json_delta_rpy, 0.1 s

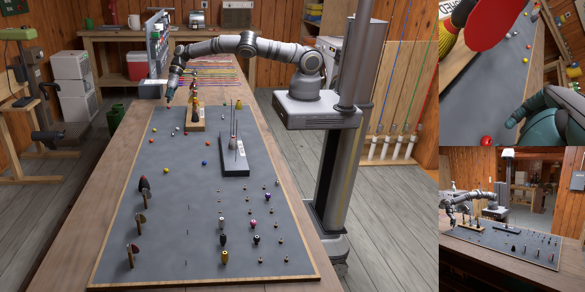R 652 -66 58, 25 -7 -97, 26 96 0, 13, tips 13 21 104, 13 58 105, 5 36 62. Base. Camera 519 1308 535, -6 -88 -46, -100 7 0

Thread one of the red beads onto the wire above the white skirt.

{"arm": {"position": {"x": 1.1, "y": -0.7, "z": -6.4}}}
